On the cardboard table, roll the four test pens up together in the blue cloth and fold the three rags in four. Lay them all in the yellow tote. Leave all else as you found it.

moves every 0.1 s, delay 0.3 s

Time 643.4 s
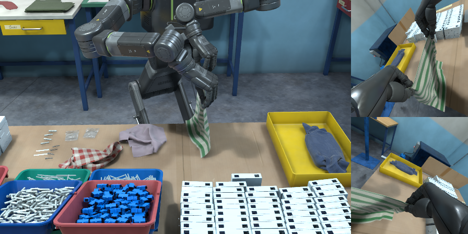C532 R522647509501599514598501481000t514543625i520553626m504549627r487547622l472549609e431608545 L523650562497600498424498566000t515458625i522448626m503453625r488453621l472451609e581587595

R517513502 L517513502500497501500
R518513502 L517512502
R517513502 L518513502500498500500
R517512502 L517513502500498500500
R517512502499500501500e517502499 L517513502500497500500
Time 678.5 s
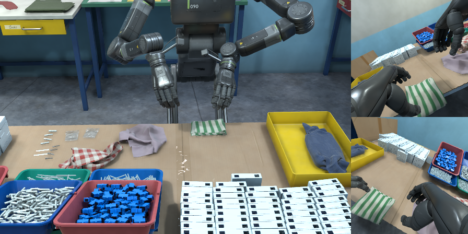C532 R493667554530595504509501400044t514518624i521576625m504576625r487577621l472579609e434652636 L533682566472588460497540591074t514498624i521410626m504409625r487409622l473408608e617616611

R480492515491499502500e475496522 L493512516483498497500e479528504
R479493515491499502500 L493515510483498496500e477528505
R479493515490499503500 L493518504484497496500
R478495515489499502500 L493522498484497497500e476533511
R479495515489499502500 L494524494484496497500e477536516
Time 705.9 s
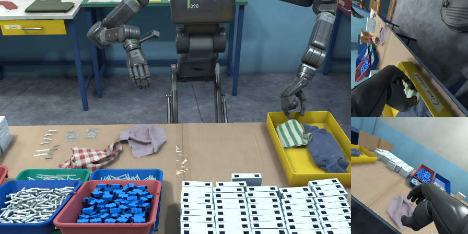C532 R469660568523593470515466407044t514518624i521576625m504576625r487577621l472579609e410647667 L610687551521584451597477502018t515476624i515430626m506456575r490460566l478461560e650603635

L500505498499500501500e498502497
L499504497499500501500
L499504498498500501500
L500504498
L500505498499501500500
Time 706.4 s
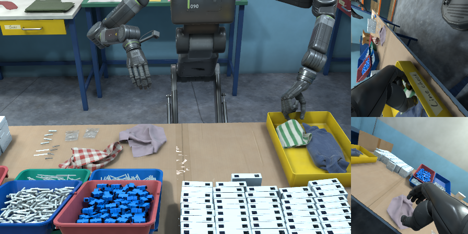C532 R469660568523593470515466407044t514518624i521576625m504576625r487577621l472579609e410647667 L610690550520584449598478502018t515476624i515430626m506456575r490460566l478461560e649605634

L500504497499501500500
L500504496
L501504496499500500500
L500504496
L500502497499500500500
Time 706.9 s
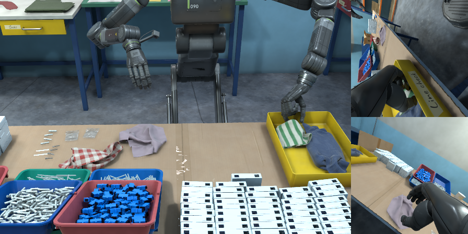C532 R469660568523593470515466407044t514518624i521576625m504576625r487577621l472579609e410647667 L610692548519583447598479502018t515476624i515430626m506456575r490460566l478461560e648607634

hold
hold
L500499500499501499500t500499501i500502500
L500498500t500498500i500503499
Lt501492499i501508499m500500498r500500498l501500499
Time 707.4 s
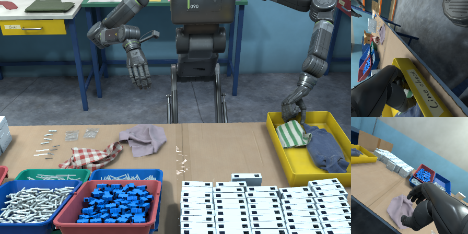C532 R469660568523593470515466407044t514518624i521576625m504576625r487577621l472579609e410647667 L610693547519582447598479502018t515476624i515430626m506456575r490460566l478461560e647609633

L500499500499500500500t501486497i502514497m500500497r500500497l501500497
Lt501484496i502516496m500500497r500500497
Lt499501501i499498501m500500502r500500501l500500501
Lt499503501i499497501m500500502
Lt500499500i500501500m500500498r500499498l500499499
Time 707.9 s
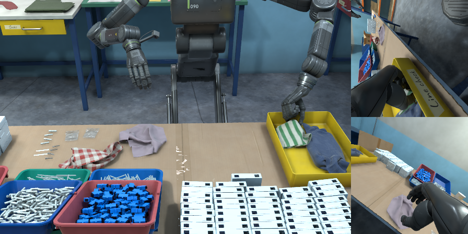C532 R469660568523593470515466407044t514518624i521576625m504576625r487577621l472579609e410647667 L610693547519582445598479502000t516463622i517444623m506456572r490460564l479461557e647609633

Lt500497499i500503499r500500497l501500497
Lt500497500i500503500r500500497l501500497
Lt500496499i500503499m500500497r500500497l501499498
L501499501t501495499i501504499m500500497l500500498
Lt501495499i501505499m500500497r500500497l500500498
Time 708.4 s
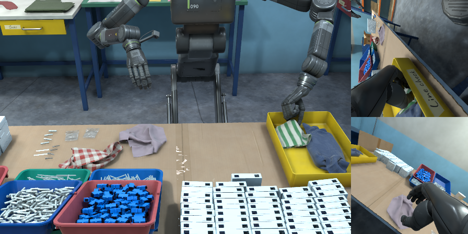C532 R469660568523593470515466407044t514518624i521576625m504576625r487577621l472579609e410647667 L610693547519582445598479502000t515464623i516443624m507456570r490460562l479461556e647609633

L501499501m500500497r500499497l500500498
Lt500498500i500502500m500500497l500499498
L501499500i500502499m500500497r500499498l500499498
Lt500497499i500503499m500499498r500499498
Ll500499499
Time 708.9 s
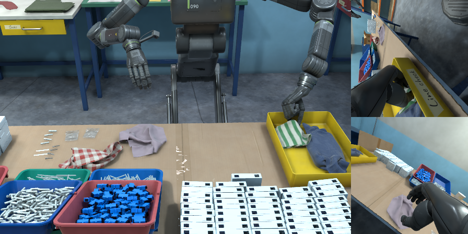C532 R469660568523593470515466407044t514518624i521576625m504576625r487577621l472579609e410647667 L610693547519582445598479502000t516462623i517445624m507456566r490459558l479460553e648609633

L501499501
Lt500496499r499499500
Li500504499m500500499
hold
Li501504499r500499499
Lt501495499i501505499
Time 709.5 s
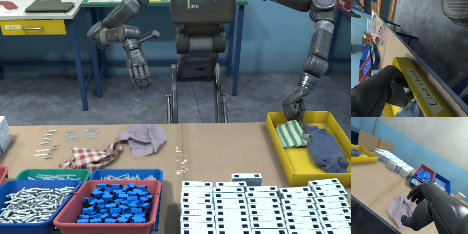C532 R469660568523593470515466407044t514518624i521576625m504576625r487577621l472579609e410647667 L611693547519582445598479502000t516462623i517446624m507455563r490457556l478458551e648609633

hold
Lt500495499i500504499
hold
Lt500494498i501505498
Lm500500501
Lr500500501
L499498500500500499500
L498495500501500494500
L497491500502499489500
L497489500503499486500e490472482
L498490500503499486500
L499491500502499485500t500494498m500500499r500500499
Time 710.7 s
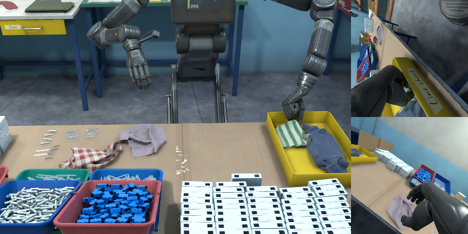C532 R469660568522593470515466407044t514518624i521576625m504576625r487577621l472579609e410647667 L611691547527580447595469502000t515462624i517446624m507455564r490457557l478458551e647605631

L499493501502499485500t500493498i500506498e490488489
L500495502502499485500i501506498e492497492
L501496502501499486500i501507498e494502494
L501496501501499485500t501492498
L500497501501500485500t501492497
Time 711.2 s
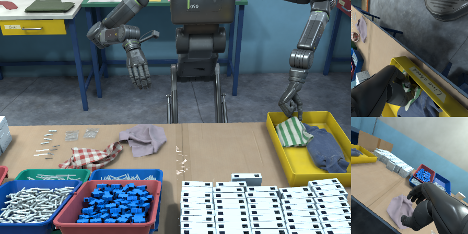C532 R469660568523593470514466407044t514518624i521576625m504576625r487577621l472579609e410647667 L611688547546573450585448501000t515462624i516446624m507455563r490457556l478459551e641596624

L500496500501500485500t501491497i501508497
L500497501501500487500t501490497
L500498501500499491500i502509497e493502494
hold
Lt501489496i502510496
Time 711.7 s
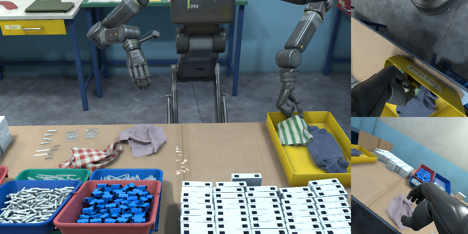C532 R469660568523593470514466407044t514518624i521576625m504576625r487577621l472579609e410647667 L612686547563560451569428501000t515462624i516446625m507455563r490457556l478459551e635595619

hold
Lt500488496i501511496
hold
Lt501487496
Lt501487495i502512495
Lt501486495
Li502513495
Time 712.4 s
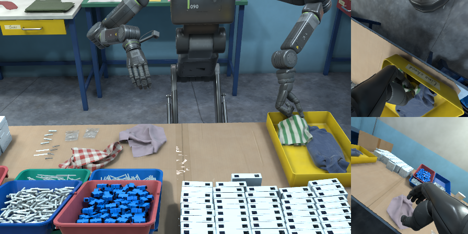C532 R469660568523593470514466407044t514518624i521576625m504576625r487577621l472579609e410647666 L612686547565558451567426502000t516462624i517446625m507455563r490457556l478459551e635596619

Lt501485495
hold
Li502514494
Lt502484494i503514494
Li503515494
hold
Lt501483494
Lt501483493i502516493
L502499501501499499500
L504500500503498499500i500516493
L505501500503497498500
L505502499503497498500
L505503500503496499500
L505503500503496499500
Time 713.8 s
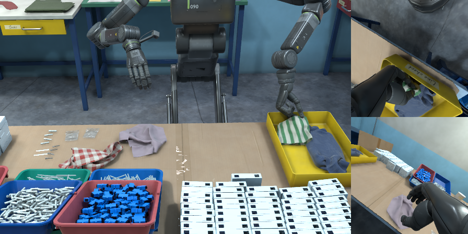C532 R469660568523593470514466407044t514518624i521576625m504576625r487577621l472579609e410647666 L613686547567558454566425501000t513460623i519447625m507455563r490457556l478459551e634596618

L503503500503497499500
L502504500503497499500
L502505500503497500500
L501505500503497500500
Lt505487496i502514495
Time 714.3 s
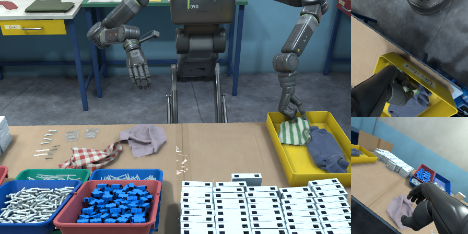C532 R469660568523593470514466407044t514518624i521576625m504576625r487577621l472579609e410647666 L615688547571559461564423501000t511460623i516446625m507455563r490457556l478459551e631598616

L500501501500499500500t504492498i501509497
L501500501t504494499i501507498
Lt504493498
Lt505491498i502509497
L501498501t504492498i501508497
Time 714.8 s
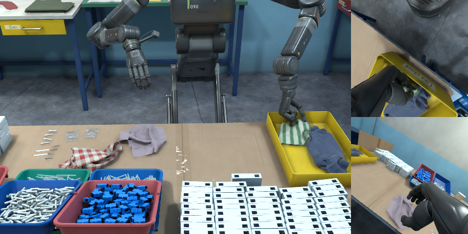C532 R469660568523593470514466407044t514518624i521576625m504576625r487577621l472579609e410647666 L615690547572560466564423501000t511461624i516447626m507455563r490457556l478459551e629599615

L500496502t504491498i501509497
L500495504499501500500t505489497i502511496
L499494504t504492498i501508497
L499493504499501500500
L499493503499501500500t504491497i501509496
L499494504499501500500t504492498i501509497
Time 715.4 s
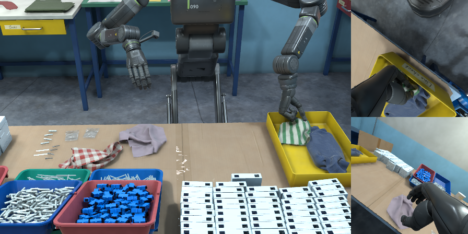C532 R469660568523593470515466407044t514518624i521576625m504576625r487577621l472579609e410647666 L615688548572560465564423501000t511460624i517446626m507455563r490457556l478459551e631598616

L499494504499501500500m500500501
L499495503499501500500
hold
hold
hold
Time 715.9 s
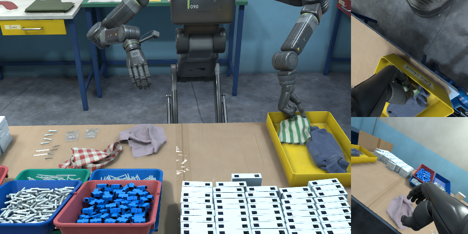C532 R469660568523593470515466407044t514518624i521576625m504576625r487577621l472579609e410647666 L615686549571559462564423501000t511460624i516446626m507455564r490457556l478459551e633596617

L502498500t504493498i501507498m500500501r500501501l500500501
L504498500501499501500t504496499i501504499m500499504r500502503l500500503
L505497501502497504500t504505500i500495500m500500506r500501506l500501505
L504497501502496506500t504502500i500497500m499502508r500501504l501502506
L505497501503496508500t503505500i499494499m499502507l501502505
L504497502504496509500t501502500r500500502
L504497503505495510500t500506500i499494500r500500502
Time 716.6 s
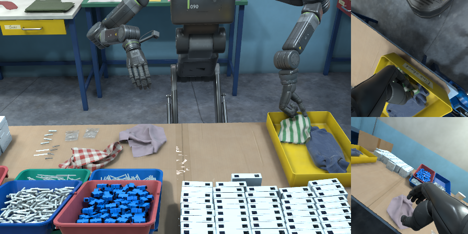C532 R469660568523593470514466407044t514518624i521576625m504576625r487577621l472579609e410647666 L616685549570563466568426501000t515463624i516444626m507456570r490459561l478460556e634596618

L503497504505495510500t500507500i499493500r500500502l500500501
L504498505506495510500r500500502
L504498506506496511500
L503498506506496512500e504504503
L503497505505496513500r500501501e505503505
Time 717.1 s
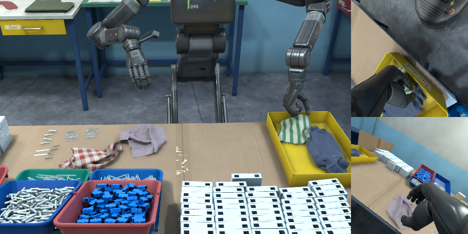C532 R469660568523593470515466407044t514518624i521576625m504576625r487577621l472579609e410647666 L617685550561575476578437502008t515470624i515437625m506457574r490459564l478461559e637598620

L503495504504497513500
L503494504503498512500
L501493503501498509500
L500493503500498506500
L500493503500498505500
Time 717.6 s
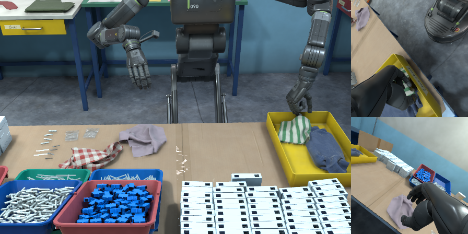C532 R469660568523593470515466407044t514518624i521576625m504576625r487577621l472579609e410647667 L618684553544589487590455502011t515472624i515435625m506457574r490460566l478461560e640600623

L501493502500498505500
L500493502500498505500
L499493502500498504500
L499493502500498503500
L499493501500498503500
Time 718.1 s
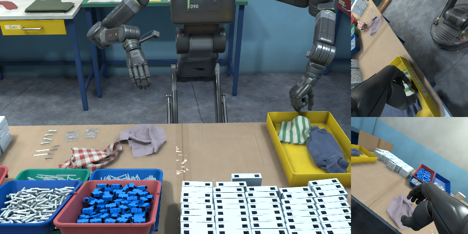C532 R469660568523593470515466407044t514518624i521576625m504576625r487577621l472579609e410647667 L619681554535593490594466505011t515472624i515435625m506457574r490460566l478461560e643601626

L499493501500498502500
L499493501500498502500
L499493501500498502500
L498493501500498503500
L498493502500498503500
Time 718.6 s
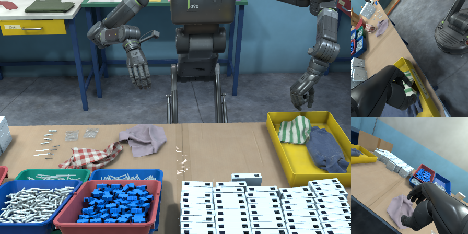C532 R469660568523593470515466407044t514518624i521576625m504576625r487577621l472579609e410647667 L618678555530595491595470508011t515472624i515435625m506457574r490460566l478461560e644600628

L499493502500498503500
L499493501500498502500
L499493501500498502500
L498493501500498502500
L498494501500497502500
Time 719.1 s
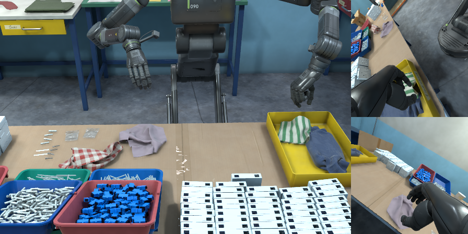C532 R469660568523593470515466407044t514518624i521576625m504576625r487577621l472579609e410647667 L617675555526596492596475511011t515472624i515435625m506457574r490460566l478461560e645599629

L497494501500497502500
L497494501500498502500
L496494501500498502500
L496494501500498502500
L497494501500498502500
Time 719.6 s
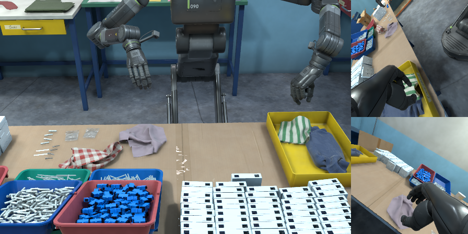C532 R469660568523593470515466407044t514518624i521576625m504576625r487577621l472579609e410647667 L616672555522597493596479516011t515472624i515435625m506457574r490460566l478461560e646599630

L497494501500498502500
L497494501500498502500
L496494501500498502500
L496493501500498502500e501495501
L496493501500498502500
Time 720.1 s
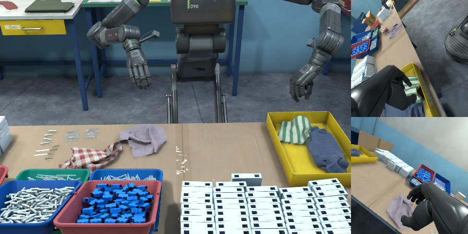C532 R469660568523593470515466407044t514518624i521576625m504576625r487577621l472579609e410647667 L614670555519598494597482519011t515472624i515435625m506457574r490460566l478461560e647598631

L497494500500498501500
L497495501500498501500
L497495501499498501500
hold
hold
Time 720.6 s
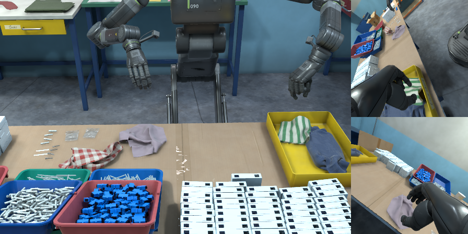C532 R469660568523593470515466407044t514518624i521576625m504576625r487577621l472579609e410647667 L612667555517598495596485522011t515472624i515435625m506457574r490460566l478461560e648597631

hold
L500500500t500496500i500503500
L500502499
L500504498501500499500i500503500
L500505498501501498500t500496499i500503499m500500499
L500505498t500499500i500500501m500499500
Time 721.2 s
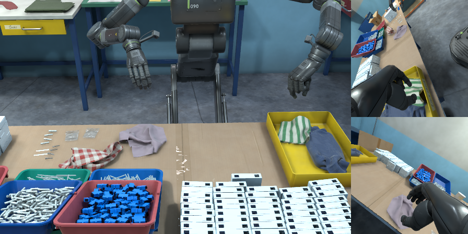C532 R469660568523593470515466407044t514518624i521576625m504576625r487577621l472579609e410647667 L612667555516599494596486524008t515469624i515437625m506457574r490460566l478461560e648597632

L499504498500501499500t500497499i500502499
L500504498500500498500t500492498i501508498m500500498r500500498l501500498
L500504498t500501500i500501500m500500501r500500501l501500500
L500505498500501498500m500500501r500500501
L499504498l500500501
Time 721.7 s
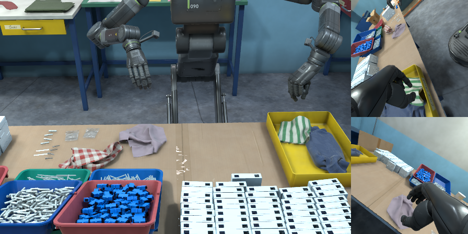C532 R469660568523593470515466407044t514518624i521576625m504576625r487577621l472579609e410647667 L612670554518598495596483523003t515466624i516439625m506456574r490460566l478461560e646598629

L499504498500501499500
L500504498500500499500i500499500
L500504498500500498500
L500504498500501498500
L499505498500501498500
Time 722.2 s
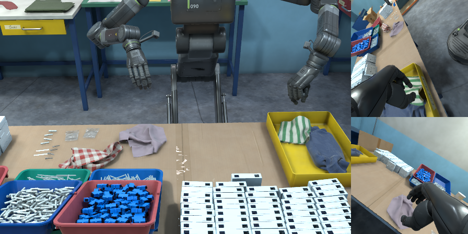C532 R469660568523593470515466407044t514518624i521576625m504576625r487577621l472579609e410647667 L612673552521598495596480522005t515467624i516439625m506456574r490460566l479461560e644599628

L500505498
L500504498500500498500
L500504498
L500504498500501499500
L500504498500501499500
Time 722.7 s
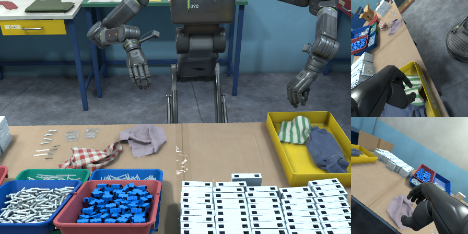C532 R469660568523593470515466407044t514518624i521576625m504576625r487577621l472579609e410647667 L612676551524597495595477521005t515467624i516439625m506456575r490460566l479461560e642600626

L500504498500501498500
L499505499
L500505499500500498500
L500505498
L500504498500501499500
